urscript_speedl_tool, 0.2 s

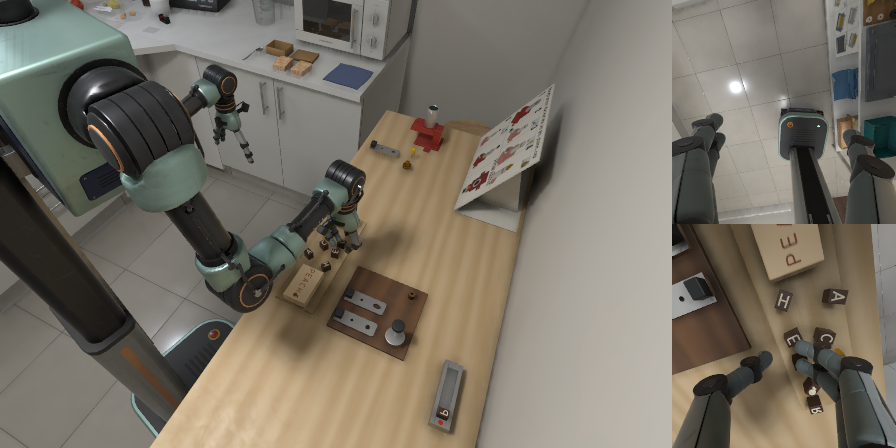R 38 823 635, 1 100 0, -74 1 67, 24, tips 0 -21 145, 12 20 146, -12 21 147. L -303 800 996, 0 100 0, 76 0 -65, 126, tips 0 75 145, 12 -74 147, -12 -74 147. Base. Camera 1789, 2 76 65, 100 -3 0

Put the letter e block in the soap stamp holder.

speedl(in_tool([0.011, 0.049, 0.005, -0.04, 0.01, -0.23]), a=5) # right
rq_move(207) # right
set_thumb([0.000, 0.000, 0.000]) # right
set_index([0.000, 0.000, 0.000]) # right
set_middle([0.000, 0.000, 0.000]) # right
speedl(in_tool([0.000, 0.000, 0.000, 0.00, 0.00, 0.00]), a=5) # left
rq_move(0) # left
set_thumb([0.000, 0.000, 0.000]) # left
set_index([0.000, 0.000, 0.000]) # left
set_middle([0.000, 0.000, 0.000]) # left
set_base([0.000, 0.000, 0.00])
